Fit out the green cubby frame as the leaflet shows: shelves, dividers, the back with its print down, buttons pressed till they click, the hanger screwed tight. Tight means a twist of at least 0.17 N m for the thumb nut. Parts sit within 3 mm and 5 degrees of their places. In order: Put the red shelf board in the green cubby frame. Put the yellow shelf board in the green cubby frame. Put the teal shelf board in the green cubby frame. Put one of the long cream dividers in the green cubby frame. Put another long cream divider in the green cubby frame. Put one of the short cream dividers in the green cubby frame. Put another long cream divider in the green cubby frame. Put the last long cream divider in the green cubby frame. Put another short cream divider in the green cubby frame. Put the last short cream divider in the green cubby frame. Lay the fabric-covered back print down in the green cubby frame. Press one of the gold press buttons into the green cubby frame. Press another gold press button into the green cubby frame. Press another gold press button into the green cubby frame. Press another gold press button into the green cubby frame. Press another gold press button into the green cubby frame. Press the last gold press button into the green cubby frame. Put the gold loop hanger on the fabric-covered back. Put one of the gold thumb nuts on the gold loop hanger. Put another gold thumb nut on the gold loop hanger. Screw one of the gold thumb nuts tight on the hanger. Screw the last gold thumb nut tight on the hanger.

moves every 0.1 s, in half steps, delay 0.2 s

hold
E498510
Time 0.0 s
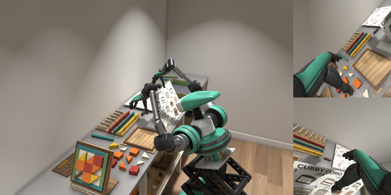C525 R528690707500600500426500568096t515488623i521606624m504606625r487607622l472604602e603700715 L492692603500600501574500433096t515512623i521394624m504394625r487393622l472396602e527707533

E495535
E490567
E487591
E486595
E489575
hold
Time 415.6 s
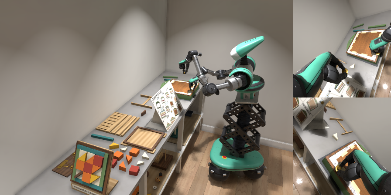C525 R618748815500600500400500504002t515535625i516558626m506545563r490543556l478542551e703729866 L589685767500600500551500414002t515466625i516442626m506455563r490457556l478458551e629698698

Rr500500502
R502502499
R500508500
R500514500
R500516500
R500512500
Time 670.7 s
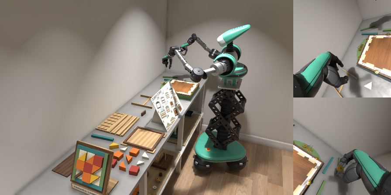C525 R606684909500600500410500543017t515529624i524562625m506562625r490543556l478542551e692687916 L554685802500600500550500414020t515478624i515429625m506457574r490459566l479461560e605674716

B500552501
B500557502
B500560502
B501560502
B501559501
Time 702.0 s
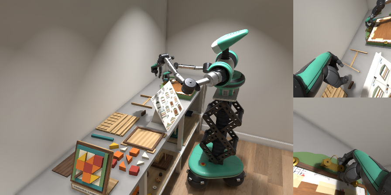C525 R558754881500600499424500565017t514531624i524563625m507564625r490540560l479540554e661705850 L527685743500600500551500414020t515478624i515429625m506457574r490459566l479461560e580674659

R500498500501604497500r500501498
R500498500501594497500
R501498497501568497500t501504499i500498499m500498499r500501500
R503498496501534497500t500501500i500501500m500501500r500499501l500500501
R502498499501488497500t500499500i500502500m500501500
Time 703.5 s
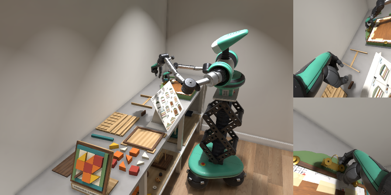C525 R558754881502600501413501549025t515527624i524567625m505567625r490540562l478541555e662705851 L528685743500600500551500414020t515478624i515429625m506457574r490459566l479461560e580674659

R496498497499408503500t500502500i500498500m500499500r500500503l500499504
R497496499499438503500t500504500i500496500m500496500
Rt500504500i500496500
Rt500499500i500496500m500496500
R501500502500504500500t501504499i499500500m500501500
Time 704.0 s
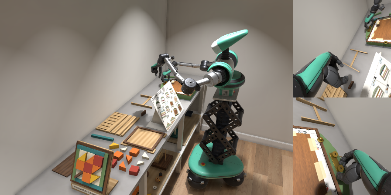C525 R558754881500600500403500476023t515527624i524566625m506566625r490540565l478540559e653698850 L527685743500600500551500414020t515478624i515429625m506457574r490459566l479461560e580674659

R503500501501534497500t501509498i499499499m500499499r500500497l501500498
R502502499501568497500
R501500497500588500500i500498499r500500497l501500497
R501500497501594502500t502507498i500496499m500498499r500500497
R501500497500596500500t502508498l500500498
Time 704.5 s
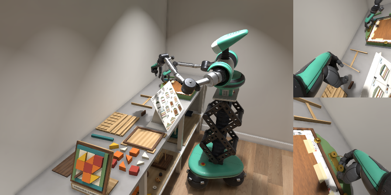C525 R558754882501600501400501496019t514530624i523564625m506564624r490540564l479539558e658701852 L527685743500600500551500414020t515478624i515429625m506457574r490459566l479461560e580674659

R498500496500604500500m500497499r500500497l500500498
R498500496500612500500t503509498i499494499m499495499l500501498
R499500498502618499500r500500497l500501498
R497498499501618497500l500501498
R497498499501610497500
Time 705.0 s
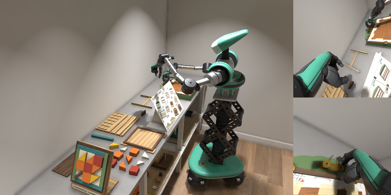C525 R558754881500600499433500574018t514531624i524563625m506564624r491540560l479540554e660705849 L528685743500600500551500414020t515478624i515429625m506457574r490459566l479461560e580674659

R497498499501598497500r499501499l500501498
R499498498501580497500
R501498497501548497500
Rt503511497r500501499
hold
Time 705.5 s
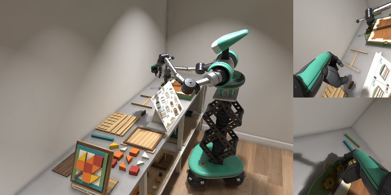C525 R558754881499600500515500599018t514530624i524562625m506563625r490541557l478541551e638700834 L528685743500600500551500414020t515478624i515429625m506457574r490459566l479461560e580674659

R500498500
Rr500502499
hold
Rt503509498
Rt501504499i500498499m500498499r500499500
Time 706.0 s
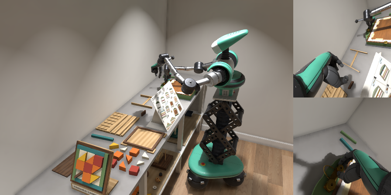C525 R558754881500600500523500597017t514530624i524563625m506563625r490542556l478542551e635697832 L528685743500600500551500414020t515478624i515429625m506457574r490459566l479461560e580674659

Rt500499500i500501500m500501500
R500500500500476500500t500499500
R500500500500444500500t500499500i500502500m500502500
R504502500500418500500t500498500i500502500m500502500e588546560
R504500500498400501500t500498500i500502500m500502500
R504502500498388501500i500502500r500500501l500500501
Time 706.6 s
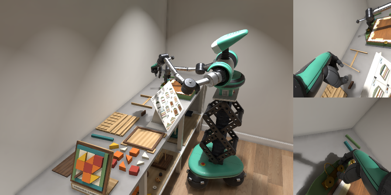C525 R558753881500600500499500600021t514528624i524565625m506565625r490542556l478542551e640702836 L527685743500600500551500414020t515478624i515429625m506457574r490459566l479461560e580674659

R503502501498382501500t501499500m500501500r500499502l500499504
R501500502499382503500t501499500r500498506l500499503
R499498503499390503500r500499504l501498505e539478537
R499498503499400503500m501501500
R500496504499404503500r500500502l501499504
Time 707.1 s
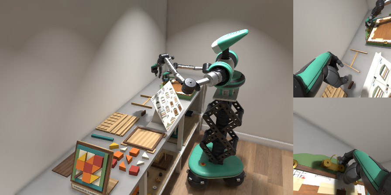C525 R558754881501600501416501555025t515526624i524567625m506567625r490540560l478540554e661706849 L528685743500600500551500414020t515478624i515429625m506457574r490459566l479461560e580674659

R498498501496406502500l500500502
R498498501499412503500t500502500i500498500m500498500r500500504l500500502
R497496499499442503500t500504500i500496500m500496500
Rt500504500i500496500
Rt501500500i500501500m500501500
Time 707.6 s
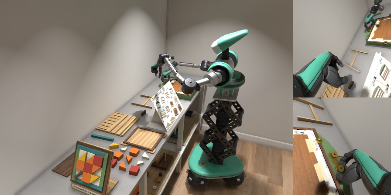C525 R558754881500600500402500478024t515527624i524566625m506566625r490540564l479539559e656699851 L527685743500600500551500414020t515478624i515429625m506457574r490459566l479461560e580674659

R501500502500506500500t500504499i500500499m500500499l500500499
R501502502500536500500t501508498i499497499m500498499r500500497l501500497
R502502499500570500500t501511497i499495499m500496499
R503500496500590500500r500500497l501501497
R501500497500594500500i500495499m500497499r500500497l501500498
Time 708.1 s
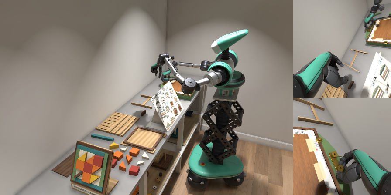C525 R558754882500600500401500489019t515530624i523564625m506564624r490540564l479539558e655699851 L527685743500600500551500414020t515478624i515429625m506457574r490459566l479461560e580674659

R499500498500598500500l500500498
R498500496501604497500i499494499r500500497l500500498
R498500496501614497500m499496499l500500498
R499500498502618499500t504509498r500501497l500501498
R499500498502618499500
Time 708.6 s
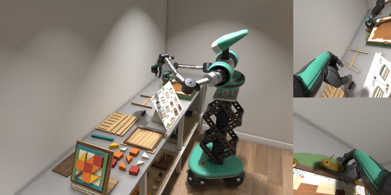C525 R558753881500600499427501568017t514531623i524564625m507563624r491540560l479540554e662704851 L528685743500600500551500414020t515478624i515429625m506457574r490459566l479461560e580674659

R499498498501608497500
R497498499501596497500m500498499r499501499l500501499
R497498499501578497500t502506499i500497499m500499500
R499498498501544497500t500501500i500499500m500499500r500499500l500499500
R499498498501504497500t501500500i500501500m500501500r501499501l500499501
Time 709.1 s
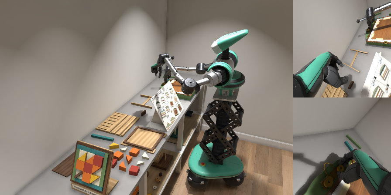C525 R558754881499600499511501599017t514530624i523563625m506562624r490542557l478541552e642702837 L528685743500600500551500414020t515478624i515429625m506457574r490459566l479461560e580674659

R500500500501458497500t501498500i500502500m500501500
R503500501500428500500t501498500i500502500m500502500e579542556
R504502500500406500500t501498500i500502500
R502500499498392501500m500501499
R502502499498384501500
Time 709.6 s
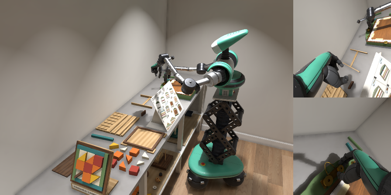C525 R558753881500600500489500599022t514528624i524566625m506565625r491541558l478540553e643703838 L527685743500600500551500414020t515478624i515429625m506457574r490459566l479461560e580674659

R501500502498382501500
R501498502499386503500e549480543
R499496503499396503500
R500498504499402503500
R499498503498404501500
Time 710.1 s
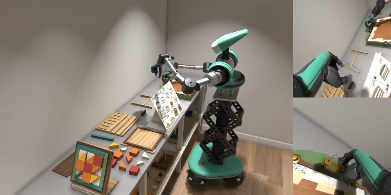C525 R558754881501600501411501546024t514527624i524567625m506566624r491541558l478540553e662704851 L528685743500600500551500414020t515478624i515429625m506457574r490459566l479461560e580674659

R497498499498406501500m501502502r500500502l501500502
R496498495499428503500t501504500m501498501r499499508l501499507
R499498498499464503500
R500498500t501501500i500499500m499500500r499500505
Rt500505499i500497500m500500499r500501500l500500501
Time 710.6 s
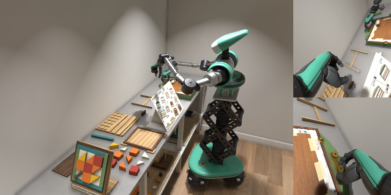C525 R558754881500600501403500475023t515528624i524567625m506565625r490540563l479539557e654698851 L527685743500600500551500414020t515478624i515429625m506457574r490459566l479461560e580674659

R500500500500524500500t501509498i500495499m500498499r500500497l500500497
R502502499499558498500t501510498i499495499m500496499r500500497e550530512
R503500496500584500500t501510497i499497499r500500497e556540507
R501500497500596500500t502510497i499495499m500496499r500500497l501501498
R499500498500598500500m500495499l501501498
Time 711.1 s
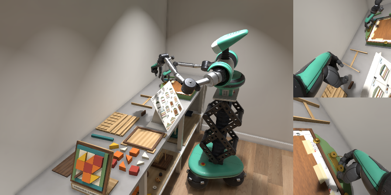C525 R558754881501600500400501499018t514531624i524564625m506563624r490540563l479539557e657700851 L528685743500600500551500414020t515478624i515429625m506457574r490459566l479461560e580674659

R499500498502604499500r500500497l501501498
R499500498502612499500l500500498
R499500498502618499500r500501497l500500498
R499500498501620497500
R499498498501612497500l500501498
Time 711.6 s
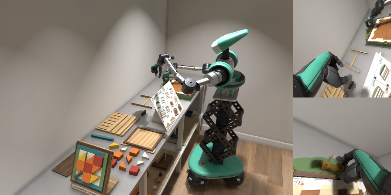C525 R558754881500600500437500578017t514531624i524563625m506563625r490540559l479540554e660706848 L528685743500600500551500414020t515478624i515429625m506457574r490459566l479461560e580674659

R499498498501600497500
R499498498501586497500t503508499i499496499m500497499r500501499
R499498498501556497500t501503500i500499500m500499500r500501500l500500501
R500498500501518497500t500500499i500501500m500501500r500500501l500499501
R500500500499470498500t500499500i500502500m500501500
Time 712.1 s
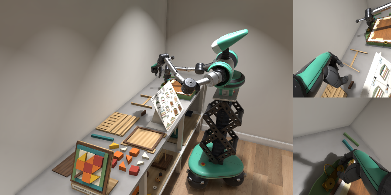C525 R558754881499600500519501598017t514531624i523563625m506563625r490541557l479541551e638701834 L528685743500600500551500414020t515478624i515429625m506457574r490459566l479461560e580674659

R503500501500434500500t500498500i500502500m500501500r500499500e573550552
R504500500500412500500t500498500i500503500m500502500
R504502500500396500500t500498500
R503500501500386500500
R503500501498382501500t501499500m500501500r500500503l501499502e578498554
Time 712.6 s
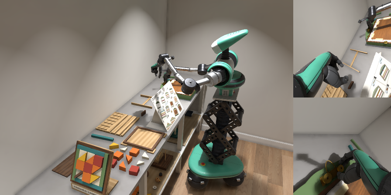C525 R558754881501600500477500597023t514528624i524567625m506566625r490541558l478540552e646705839 L528685743500600500551500414020t515478624i515429625m506457574r490459566l479461560e580674659

R501498502498384501500r500500504l501498503
R499498503499392503500r500500504e531474534
R497498504497400504500l500500502
R498496505497406504500r500500502
R498498501499406503500r500500502l500500501
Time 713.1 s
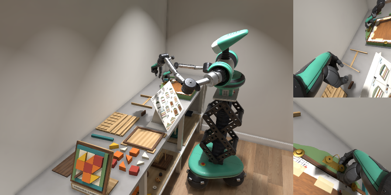C525 R558754881501600501406501535025t514527624i523567625m506567625r491540562l479538555e662705851 L528685743500600500551500414020t515478624i515429625m506457574r490459566l479461560e580674659

R497498499501418502500t501503500i501496500m500496500r499500504l500500504
R497496499499452503500t501504500i500499500m500495500
Ri500501500r500500502
Ri500499499m500500499l500501500
R502500499499514498500t501507498i499496499m500499499r500500497l501501498
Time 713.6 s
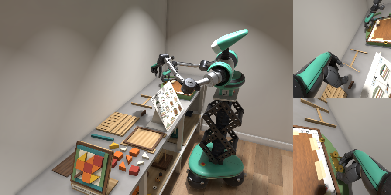C525 R558754881500600500404500473022t515527624i524566625m506563625r490540566l479539560e653698850 L527685743500600500551500414020t515478624i515429625m506457574r490459566l479461560e580674659

R502502499499548498500t501511497i499494499m500498498l501500497
R502502499499578498500t501508498i499497500m500498499r500500497l501500497
R501500497500592500500i500497500r500500497
R501500497500596500500t501507498i500496499m500497499r500500497l501500498
R501500497502600499500t502509498m500496499r500500497l500500498
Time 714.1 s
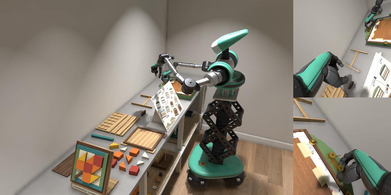C525 R558754882501600500400501510018t515530624i523564625m506563624r490540563l479539557e659701852 L528685743500600500551500414020t515478624i515429625m506457574r490459566l479461560e580674659

R498500496502608499500i499495499r500500497l500500498
R498500496502614499500l500500498
R499500498501618497500t503510498m500495499r500501497l500501498
R499500498501616497500l500501498
R499500498501604497500
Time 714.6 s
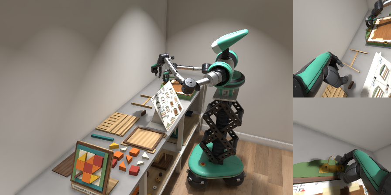C525 R558753881500600500447500585017t514530624i523563625m506563625r490540559l479539553e658706848 L528685743500600500551500414020t515478624i515429625m506457574r490459566l479461560e580674659

R497500499501594497500
R499498498501568497500r499501499l500501499
R501498497501534497500
hold
Rr500502499
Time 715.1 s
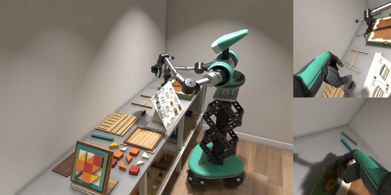C525 R558753881500600500522500598017t514530624i523563625m506562625r490541556l478541551e636699833 L528685743500600500551500414020t515478624i515429625m506457574r490459566l479461560e580674659

hold
Rt502507498i500496499m500497499r500501500
Rt500502500i500499500m500499500r500499500
R500500500500494500500t500499500i500501500m500501500
R498500501498464501500t500499500m500502500r500499500
R500502500498432501500t500498500i500502500m500502500
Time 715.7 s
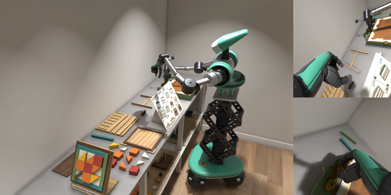C525 R558753881501600500523500597018t515530624i524563626m506562625r490543556l478541551e635697832 L527685743500600500551500414020t515478624i515429625m506457574r490459566l479461560e580674659

R503502501500410500500t500497500i500502500m500502500
R504500500500396500500t500497500i500503500m500503500e596530563
R503500501498386501500
R503500501498382501500r500499502l500499501
R501498502499386503500r500498503l500499503
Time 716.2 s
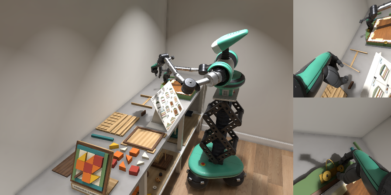C525 R558753881501600500465500594025t514526625i524566626m506566625r490542556l478541551e651706843 L528685743500600500551500414020t515478624i515429625m506457574r490459566l479461560e580674659

R499498503499394503500r500498503l500499503e531474532
R499498503497402504500r500500505
R500498504497404504500r500500504l501498503
R498500501499404503500r500500502l501498503
R498498501499422503500t501506500i500494500m500495500r500500504l501500505
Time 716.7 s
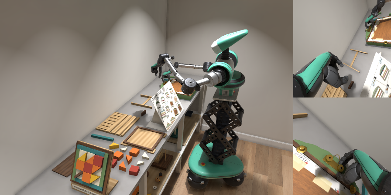C525 R558753882501600501403501525027t514525625i523568626m506567625r490540560l478540554e662702852 L528685743500600500551500414020t515478624i515429625m506457574r490459566l479461560e580674659

R497498499499456503500i500499500
R500498500500486500500t500506500m500495500
Rt500500499m500495500
Rt500502499i500498499m500499499
Rt500511497i500494498m500495497r500500499l500500499
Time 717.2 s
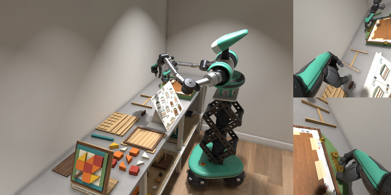C525 R558754881500600500404500473021t515529625i524566626m506563626r490540566l479539559e653698850 L527685743500600500551500414020t515478624i515429625m506457574r490459566l479461560e580674659

Rt501519495i499491498m500492496r500500497l500500497
Rt501515496i499494499m500493497
Rt501516495i499494499m499492497r500500497l501500497
R499498498500504500500t501517495r500500497
R500500500500526500500l501501498
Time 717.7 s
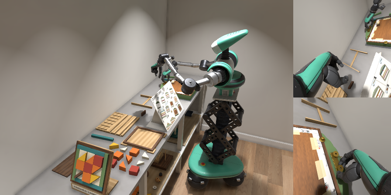C525 R558754881500600500404500473017t516531624i524563625m507562625r490540563l479539557e653698850 L528685743500600500551500414020t515478624i515429625m506457574r490459566l479461560e580674659

R500500500500552500500i499494498r500500497l500500498
R502500499500570500500t502518494i499493498l500500498
R501500497500574500500t502520493i498492497m500491496r500501497l500500498
R501500497500574500500t503522492i498490497m500490496l500501498
R499500498500574500500t503523491m500489495
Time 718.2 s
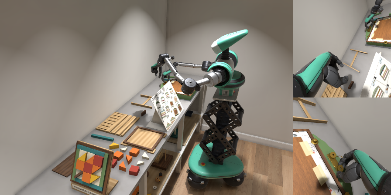C525 R558753881500600500400500503016t515531624i524563625m506561625r490540559l479540554e660701852 L528685743500600500551500414020t515478624i515429625m506457574r490459566l479461560e580674659

R499500498500574500500t503523492r499501499l500501499
R499500498500574500500l500501499
R499500498499576498500
R499500498501574497500i498490496r500501499e460500477
R500500500501558497500
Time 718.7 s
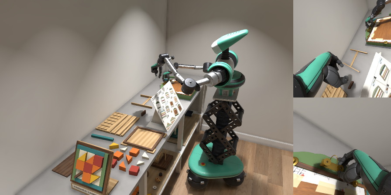C525 R558753881499600500422499563015t514532624i524562625m506561625r490541557l478541552e662705851 L528685743500600500551500414020t515478624i515429625m506457574r490459566l479461560e580674659

R500500500500494500500
hold
hold
hold
hold
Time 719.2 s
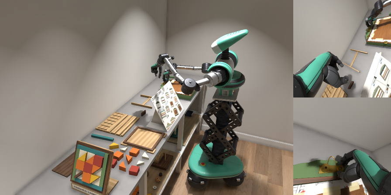C525 R558753881499600500439500579015t515532624i524563625m506561625r490542556l478542551e659705849 L527685743500600500551500414020t515478624i515429625m506457574r490459566l479461560e580674659

Rt502519493i498491497m500491496r500501500
Rt501508498i499496499m500496499
Rt500499500i500501500m500501500r500499500
Rt500499500r500499500
Rt500499500i500502500m500502500
Rt500498500i500502500m500502500
Rt500496500i500505500m500505500
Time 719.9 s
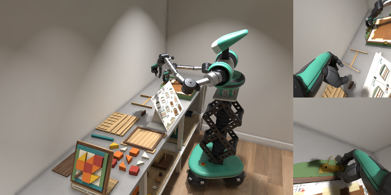C525 R558753881500600500439500579019t515529624i524564625m506563625r490542556l478542551e658705849 L528685743500600500551500414020t515478624i515429625m506457574r490459566l479461560e580674659

Rt500495500m501505500r500498503l501498503
Rt500497500m501504500r500499506l501498505
Ri500500501l501498505
Rr500500503l500499502
Rr500500502l500500502
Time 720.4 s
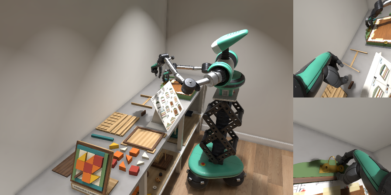C525 R558753881500600500439500579029t515525624i524569625m506569625r490540561l479540555e658705849 L527685743500600500551500414020t515478624i515429625m506457574r490459566l479461560e580674659

Rr500500502l500500502
Rr500500502
Rr500500502l500500502
Rr500500502
R500498500500496500500
R500498500500486500500
R500498500500482500500
R502500499500486500500
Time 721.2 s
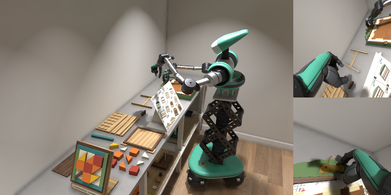C525 R558753881500600500438500579029t515525624i524569626m506569625r490540566l478539559e658705849 L527685743500600500551500414020t515478624i515429625m506457574r490459566l479461560e580674659

hold
hold
hold
R499498503
R500500504t500503500i500496500m500498500
Rt500505500i500494500m500495500
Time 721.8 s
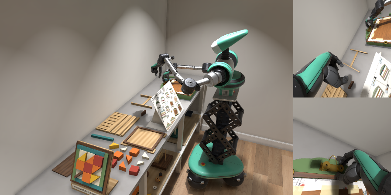C525 R558753881500600500431500572029t515525624i524569626m506569625r490540566l478539559e660705850 L527685743500600500551500414020t515478624i515429625m506457574r490459566l479461560e580674659

R501500502t500505500i500494500
Rt500505500i500494500m500495500
Rt500499500m500495500
Ri500499499m500495500
Rt500503499i500496499m499500500
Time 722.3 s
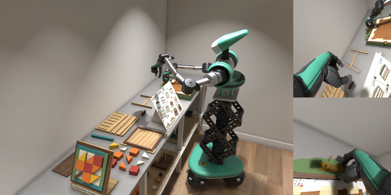C525 R558753882500600500431500573020t515528625i524563626m506564625r490540566l478539559e660704850 L528685743500600500551500414020t515478624i515429625m506457574r490459566l479461560e580674659

Rt501514497i499492498m500497498r500500499l501500499
Rt501521494i498489497m500494497r500500497l501500497
Rm500493497
R500498500500504500500t501519494i498489496m499493497r500500497l501500497
R501498502500518500500r500500497
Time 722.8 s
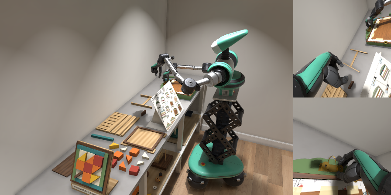C525 R558753882500600500431500573017t515529625i524561626m506561625r490540565l479539558e660704850 L527685743500600500551500414020t515478624i515429625m506457574r490459566l479461560e580674659

R501498502500532500500l500500498
R501498502500540500500t502519494r500500497l500500498
R501498502500542500500t503520493i497488496l500500498
R501498502500544500500r500501497l500501498
R501498502500540500500t505521493m500493497l500501498
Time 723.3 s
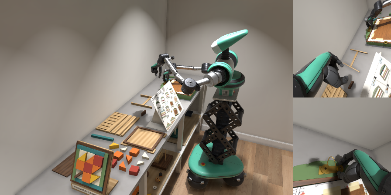C525 R558754882500600500446500584015t513530624i525560626m505560624r490540560l479539554e657705848 L527685743500600500551500414020t515478624i515429625m506457574r490459566l479461560e580674659

R501498502500526500500t506524492i497487496m500492497
Rt506525491i497487495r499501499l500501499
Ri497486495
Rt506526491r500501499l500501499
Rr500501499
